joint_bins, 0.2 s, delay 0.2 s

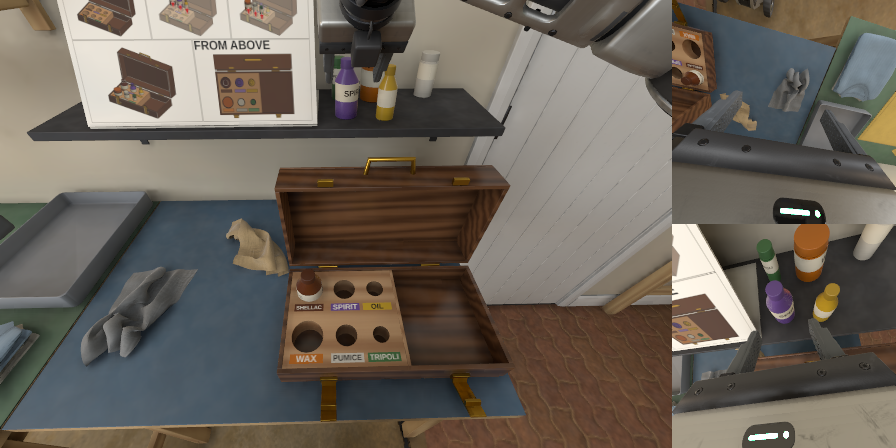R joints 105 18 -81 84 -114 85 61, 583 -27 435, 66 6 -75, 9 -100 -1, 66. L joints 168 87 -136 119 109 -115 37, 291 385 382, 0 0 -100, -3 100 0, 110. Torso joints 482. Base. Head 0 45. Camera 121 0 558, 71 0 -71, 0 -100 0

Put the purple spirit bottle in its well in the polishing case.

123 122 125 112 125 119 120 154 128 128 128 128 128 128 128 255 128 128 128 128 128 128
